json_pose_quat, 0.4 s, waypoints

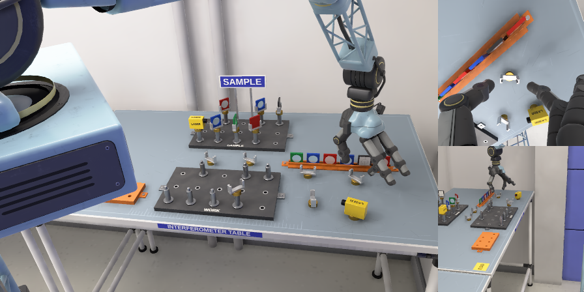R 847 242 73, 1 -5 -100, 15 -99 5, 67, tips 0 -46 176, 30 125 157, 0 44 178, -30 124 157. Base. Camera 131 -454 737, 33 79 -52, 90 -43 -10
{"arm": {"position": [0.847, 0.242, 0.073], "rotation": [0.023, 0.997, 0.077, 0.002], "gripper": 0.067, "thumb": [0.000, -0.046, 0.176], "index": [0.030, 0.125, 0.157], "middle": [0.000, 0.044, 0.178], "ring": [-0.030, 0.124, 0.157]}, "base": [0.000, 0.000, 0.000]}

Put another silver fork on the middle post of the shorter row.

{"arm": {"position": [0.846, 0.243, 0.048], "rotation": [0.024, 0.998, 0.064, 0.001], "gripper": 0.054, "thumb": [0.000, -0.039, 0.176], "index": [0.030, 0.125, 0.156], "middle": [0.000, 0.037, 0.178]}}
